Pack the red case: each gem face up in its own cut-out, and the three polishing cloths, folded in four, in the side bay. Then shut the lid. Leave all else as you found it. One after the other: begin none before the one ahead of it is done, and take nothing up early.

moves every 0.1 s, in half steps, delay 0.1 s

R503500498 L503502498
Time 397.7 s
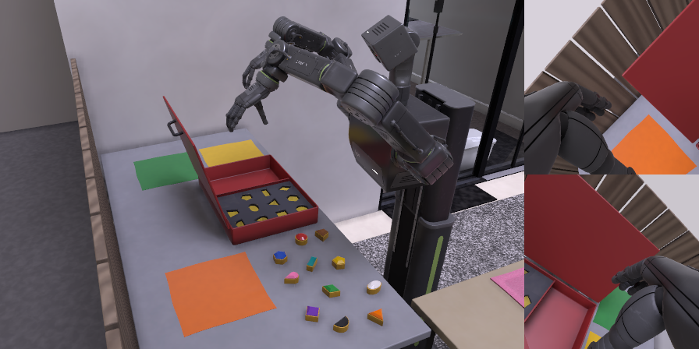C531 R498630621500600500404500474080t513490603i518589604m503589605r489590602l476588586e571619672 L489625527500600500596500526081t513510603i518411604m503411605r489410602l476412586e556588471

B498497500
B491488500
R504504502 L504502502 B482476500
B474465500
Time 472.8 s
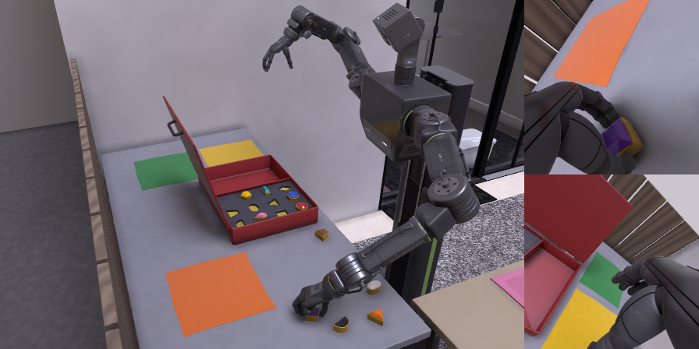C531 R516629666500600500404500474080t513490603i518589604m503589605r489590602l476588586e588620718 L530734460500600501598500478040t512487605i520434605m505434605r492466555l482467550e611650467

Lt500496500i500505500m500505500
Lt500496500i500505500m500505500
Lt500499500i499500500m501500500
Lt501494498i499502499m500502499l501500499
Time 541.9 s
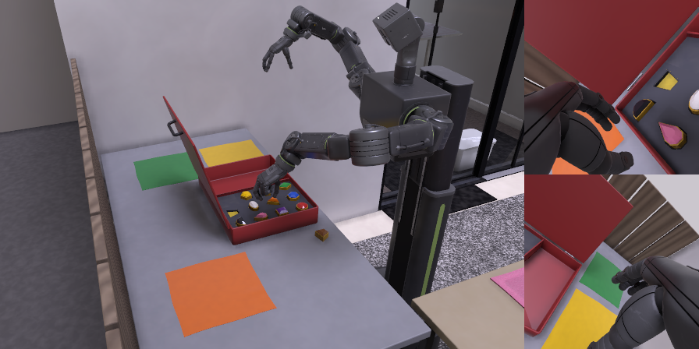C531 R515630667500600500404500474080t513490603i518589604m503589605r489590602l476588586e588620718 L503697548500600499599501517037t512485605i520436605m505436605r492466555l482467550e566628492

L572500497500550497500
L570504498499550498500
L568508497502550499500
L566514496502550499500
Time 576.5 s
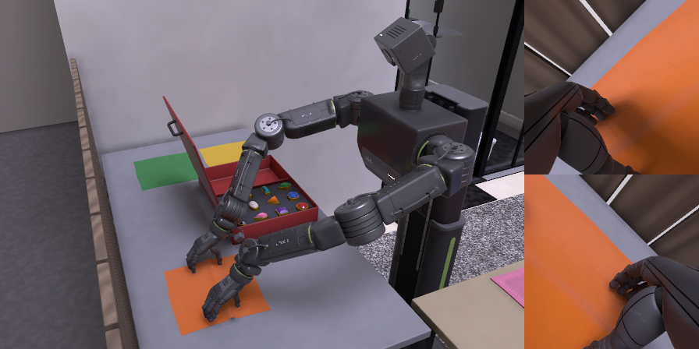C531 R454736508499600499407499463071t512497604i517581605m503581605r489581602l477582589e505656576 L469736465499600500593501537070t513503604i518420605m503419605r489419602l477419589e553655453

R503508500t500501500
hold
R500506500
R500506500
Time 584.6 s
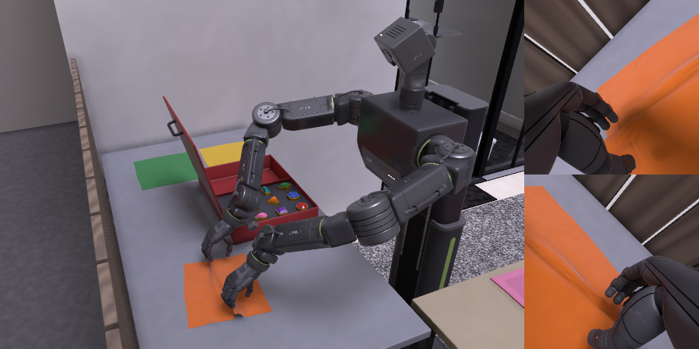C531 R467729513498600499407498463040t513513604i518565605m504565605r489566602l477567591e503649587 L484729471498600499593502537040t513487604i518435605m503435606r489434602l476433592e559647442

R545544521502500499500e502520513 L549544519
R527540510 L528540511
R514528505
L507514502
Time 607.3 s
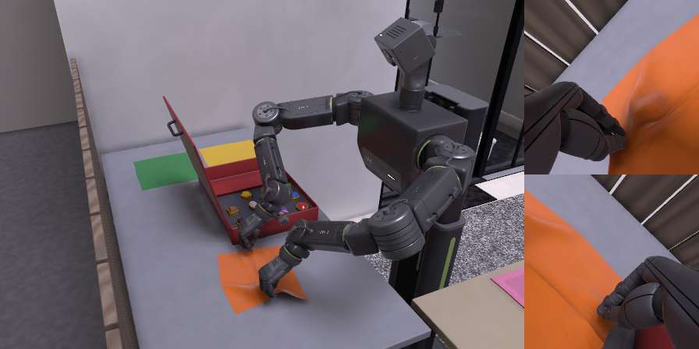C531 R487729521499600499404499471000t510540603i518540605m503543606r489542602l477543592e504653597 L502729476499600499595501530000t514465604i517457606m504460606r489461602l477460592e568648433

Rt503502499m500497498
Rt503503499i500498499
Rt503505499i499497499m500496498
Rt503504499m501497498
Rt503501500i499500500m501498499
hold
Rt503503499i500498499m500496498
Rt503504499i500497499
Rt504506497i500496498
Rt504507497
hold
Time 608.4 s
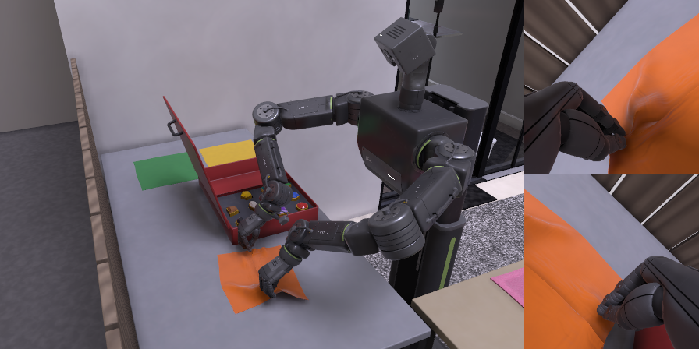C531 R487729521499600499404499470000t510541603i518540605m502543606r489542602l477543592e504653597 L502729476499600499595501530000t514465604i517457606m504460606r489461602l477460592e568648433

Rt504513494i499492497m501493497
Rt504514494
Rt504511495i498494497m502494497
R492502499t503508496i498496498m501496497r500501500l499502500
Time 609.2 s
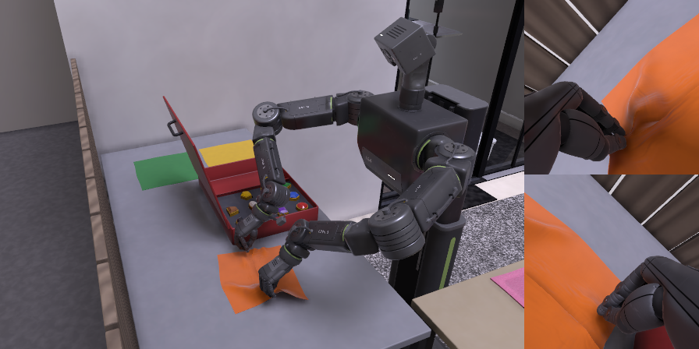C531 R483730520499600499404499470000t511535603i518545606m503548605r489552602l477552592e504653594 L502729476499600499595501530000t514465604i517457606m504460606r489461602l477460592e568648434

R429534478501498502500i500510499m501509500r500505500l500506500
R447536485t500496500
hold
hold
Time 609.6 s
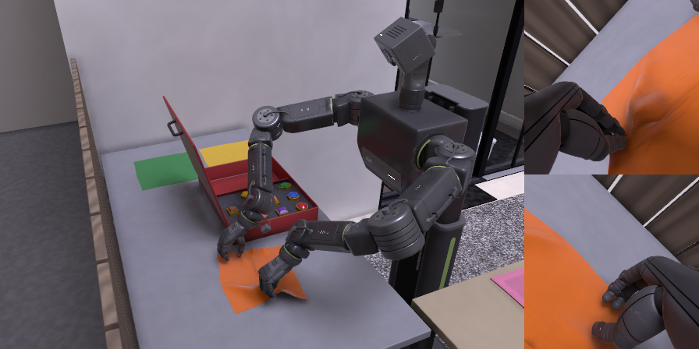C531 R473734517499600500405499470025t513521604i518558605m503558605r489558602l477560592e504655590 L502729476499600499595501530000t514465604i517457606m504460606r489461602l477460592e568648434

hold
hold
R500502500
hold
hold
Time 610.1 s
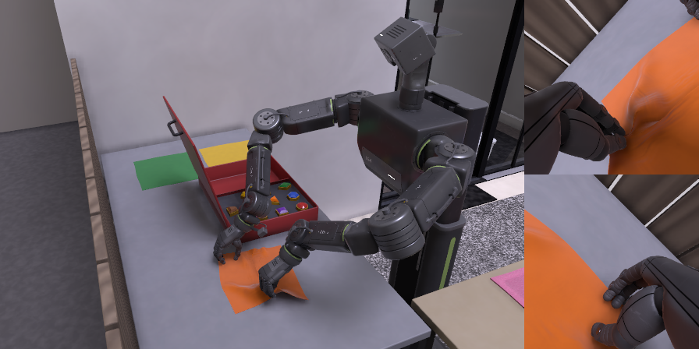C531 R471736516499600500405499470026t513520604i518559605m504559605r489559602l477561592e504656589 L502729476499600499595501530000t514465604i517457606m504460606r489461602l477460592e568647434

hold
R501502502
R501504502
hold
R501504502
R501506502
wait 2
R500506500
R490504497
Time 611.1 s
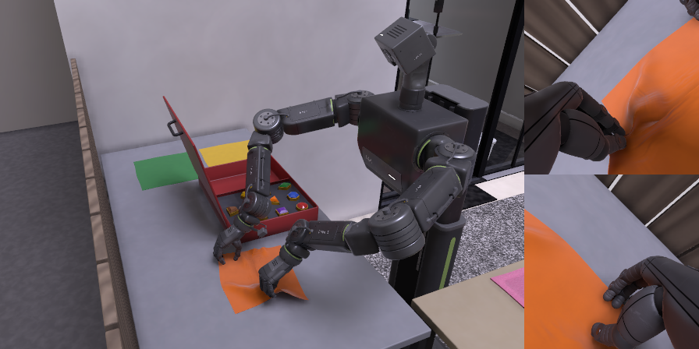C531 R471736516499600500405499470027t513520604i518559605m504559605r489559602l477561592e504656589 L502729476499600499595501530000t514465604i517457606m504460606r489461602l477460592e568648434

R478504491t499500501m499500500
R468504487
R464504484
R461504484500500500500
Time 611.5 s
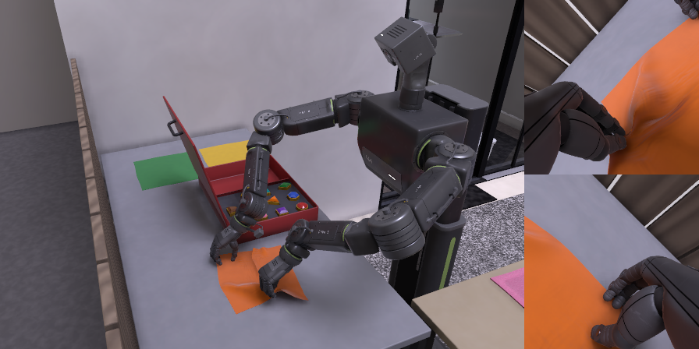C531 R468736515499600500405499470028t512518605i518559605m503559605r489559602l477561592e504657588 L502729476499600499595501530000t514465604i517457606m504460606r489461602l477460592e568648434

R459504485t501503500m501500500
R459504485
R461502484
R472502489t501502499
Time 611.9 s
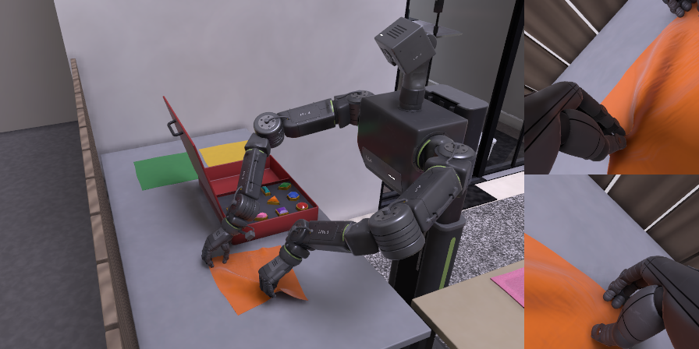C531 R461736512500600500405500470027t512519605i518559605m504559605r489559602l477561592e505657584 L502729476499600499595501530000t514465604i517457606m504460606r489461602l477460592e568648434

Rt501502499
R493502498
hold
R500502500t501500500
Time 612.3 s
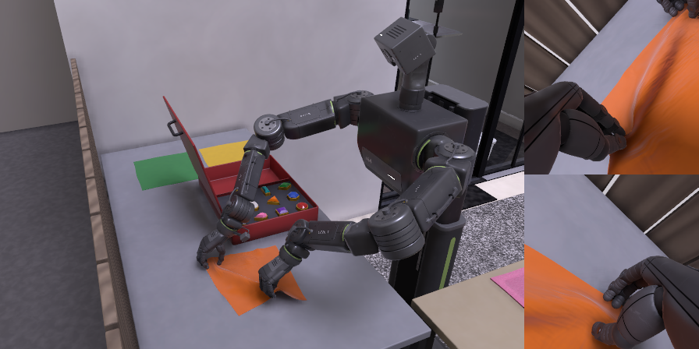C531 R458736511499600500405499470025t513521604i518559605m504559605r489559602l477561592e505658582 L502729476499600499595501530000t514465604i517457606m504460606r489461602l477460592e568647434

Rt500499500
R503500500t500497500i500502500m500502500r500503500l500502500
R511490504t500496500
R524478509
R546472518
R567476527
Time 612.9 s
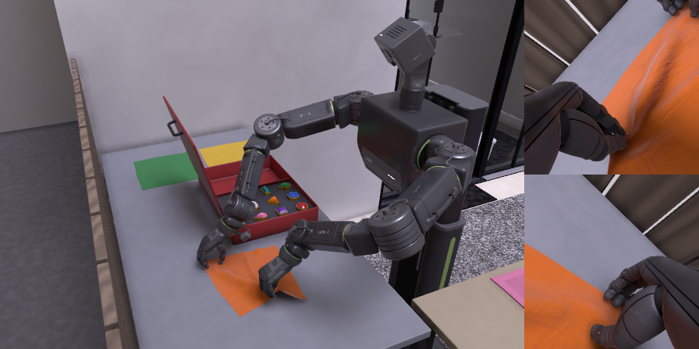C531 R459735511499600500405499470030t513518604i518561605m504561605r489562602l477562592e505657583 L502729476499600499595501530000t514465604i517457606m504460606r489461602l477460592e568647433

R585484534500502500500e496482555
R592494537e498488551
R585504534t500501500e500494540
R571512529499500498500
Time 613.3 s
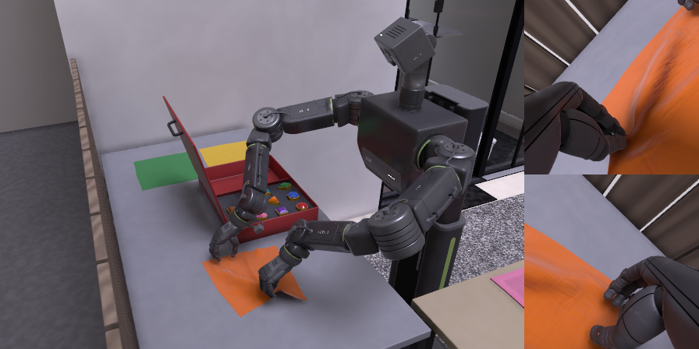C531 R472731516498600500404498471031t513517604i518561605m504561605r489562602l477563592e504655592 L502729476499600499595501530000t514465604i517457606m504460606r489461602l477460592e568648433

R549514519
hold
hold
hold
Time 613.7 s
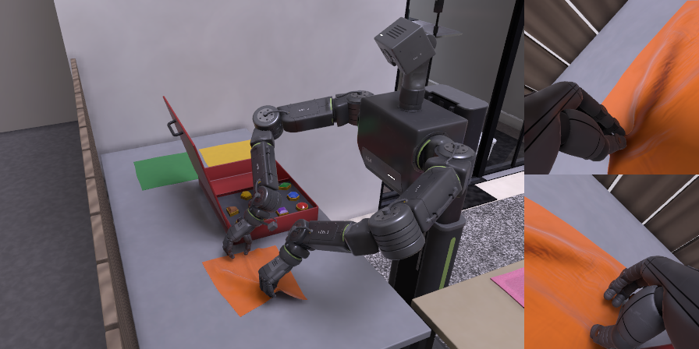C531 R479733519499600499404499470030t513518604i518561605m504561605r489562602l477563592e504656595 L502729476499600499595501530000t514465604i517457606m504460606r489461602l477460592e568648433

hold
hold
R507510502
R511520502
R511520502
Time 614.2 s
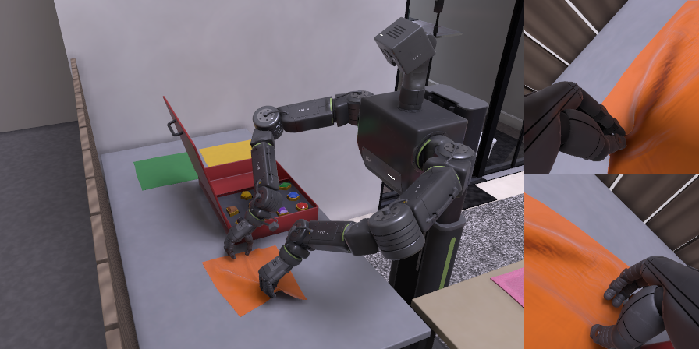C531 R480734519499600499404499470030t513518604i518561605m504561605r489562602l477563592e504656595 L502729476499600499595501530000t514465604i517457606m504460606r489461602l477460592e568648433

hold
hold
hold
R503502500
hold
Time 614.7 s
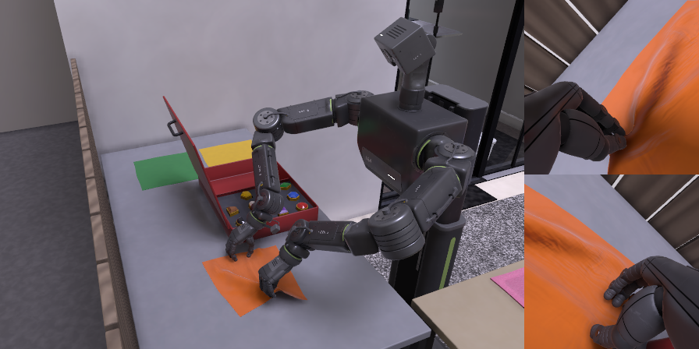C531 R481736519499600499404499470030t513518604i518561605m504561605r489562602l477563592e504657594 L502729476499600499595501530000t514465604i517457606m504460606r489461602l477460592e568648433

R503502500
R503504500
R503506500
R501510502
R501510502t500499500
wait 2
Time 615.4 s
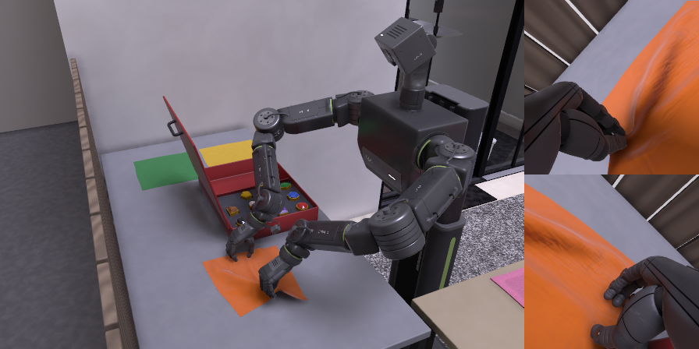C531 R481736519499600499404499470030t513518604i518561605m504561605r489562602l477563592e505658594 L502729476499600499595501530000t514465604i517457606m504460606r489461602l477460592e568648434

R501508502t500499501
hold
Rt500502500i500499500r500495500l500496500
Rt500507499i500496500m500498500r500494500l500495500
Rt501509499
Rt500507499r500497500l500498500
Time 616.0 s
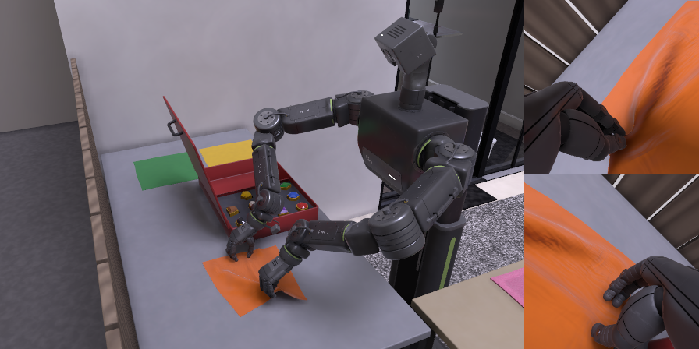C531 R481736519500600499405499470026t513521604i518559605m504560605r489557602l476559592e505658594 L502729476499600499595501530000t514465604i517457606m504460606r489461602l477460592e568648434

Rt500502500m500498500r500497500l500497500
Ri500498500
Rm500498500r500498500l501497500
Rt500505499i500496499m500497500
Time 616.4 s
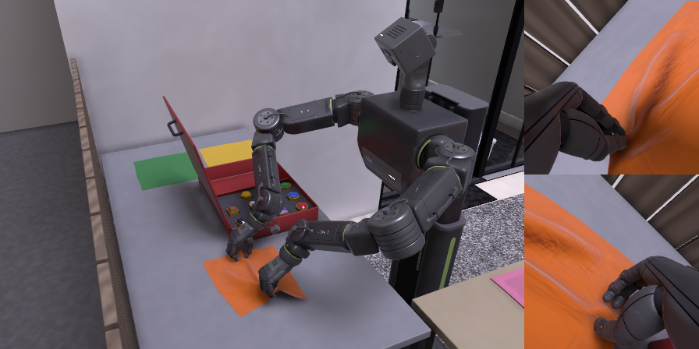C531 R481736519499600499404499470019t513525603i518557605m504557605r489554602l477555592e505658594 L502729476499600499595501530000t514465604i517457606m504460606r489461602l477460592e568648433

Rt500506499i500496499r500499500
Ri500496500m500498500r500498500l500499500
Rt500504499i500497500m500498500l500498500
R503508500i500497500m500498500r500498500
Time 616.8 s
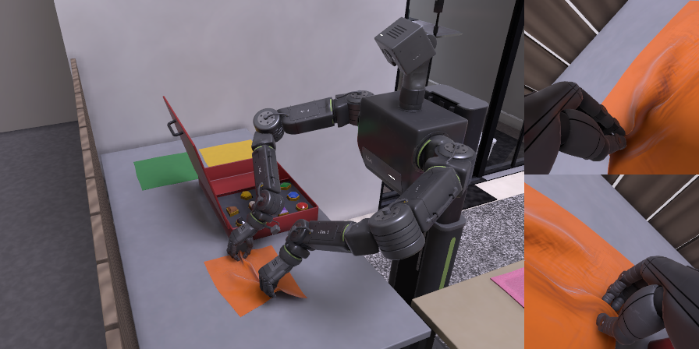C531 R481736519499600499404499470010t513531603i518553604m504554604r489552602l477554592e505658594 L502729476499600499595501530000t514465604i517457606m504460606r489461602l477460592e568648433

Rt500503499m500498500r500498500l500498500
Ri500498500m500498500
Rr500498500l500498500
Rt500501500i500499500
Rt500501500
Rm500499500
Rt500501500i500499500r500499500l500499500
R502508503t500501500m500499501
hold
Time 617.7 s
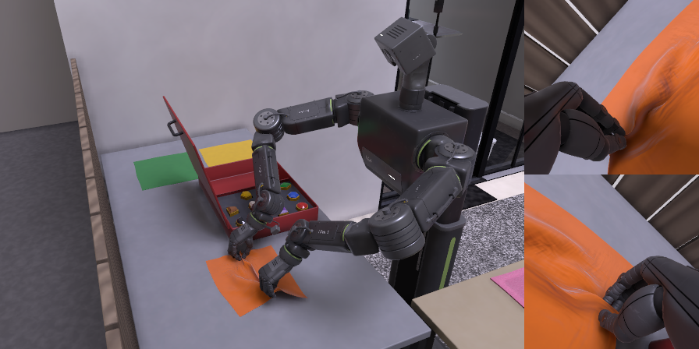C531 R481736519499600499404499470001t513535602i518548604m504549604r489547602l477549592e505658594 L502729476499600499595501530000t514465604i517457606m504460606r489461602l477460592e568648433

Rt500502500r500499500
Ri500499501m500500501l500499500
Rr500499500
Rt500502499i500498500m500499500r500498500l500498500
Rt500503499
R504510502
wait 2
R501498502
R501494502
R501488502
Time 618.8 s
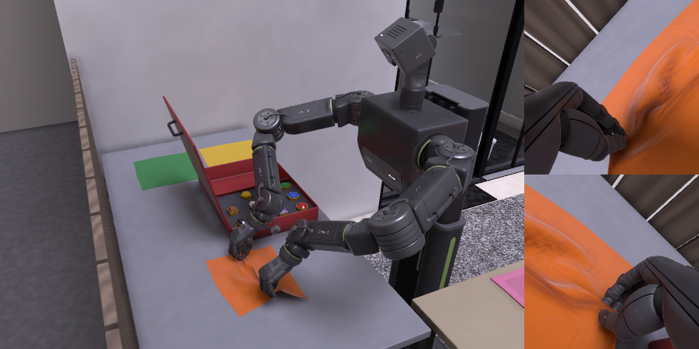C531 R481736519499600499404499470000t513535602i518547604m504549604r489545603l477547592e505658594 L502729476499600499595501530000t514465604i517457606m504460606r489461602l477460592e568648434

R503482500i499498499m500499500
R503478500
R503476500l500499500
R501476502
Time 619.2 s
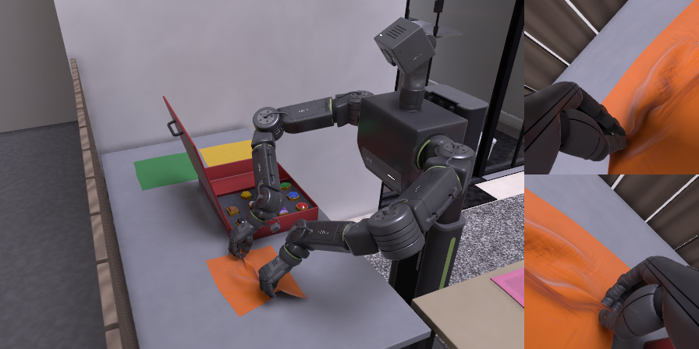C531 R481734519499600499404499470000t513535602i517547604m504548604r489545603l477547592e504656595 L502729476499600499595501530000t514465604i517457606m504460606r489461602l477460592e568648433

R501478502
R501484502
hold
R503496500
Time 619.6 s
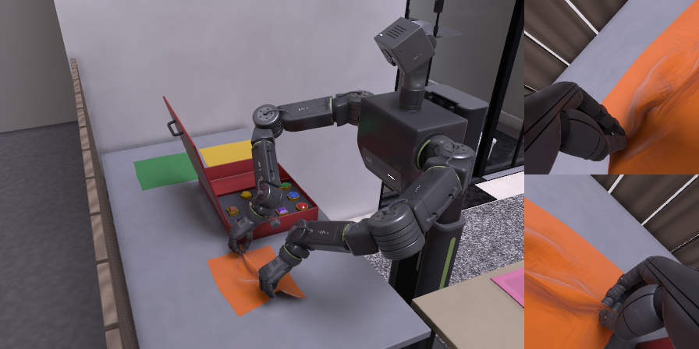C531 R481730519499600499404499470000t513535602i517547604m504548604r489545603l477546592e504655596 L502729476499600499595501530000t514465604i517457606m504460606r489461602l477460592e568648433

hold
hold
hold
R499488498 L496490498
